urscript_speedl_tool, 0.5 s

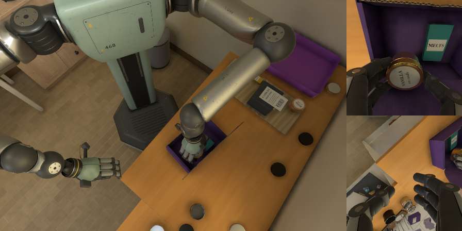R -226 794 77, 54 84 -2, 80 -50 32, 34, tips 0 -26 145, 23 25 147, 0 25 146, -23 25 147. L 97 847 171, 15 98 -16, 76 -1 65, 57, tips 0 39 145, 23 -29 147, 0 -36 146, -23 -25 146. Base. Camera 957, 0 93 36, 100 0 0

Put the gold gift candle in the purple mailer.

speedl(in_tool([-0.001, 0.000, 0.001, 0.00, 0.00, 0.00]), a=5) # right
rq_move(186) # right
set_thumb([0.000, 0.000, 0.000]) # right
set_index([0.000, 0.000, 0.000]) # right
set_middle([0.000, 0.000, 0.000]) # right
set_ring([0.000, 0.000, 0.000]) # right
speedl(in_tool([0.021, 0.001, 0.119, 0.00, 0.00, 0.00]), a=5) # left
rq_move(170) # left
set_thumb([0.000, 0.000, 0.000]) # left
set_index([0.000, 0.000, 0.000]) # left
set_middle([0.000, 0.000, 0.000]) # left
set_ring([0.000, 0.000, 0.000]) # left
set_base([0.000, 0.000, 0.000])
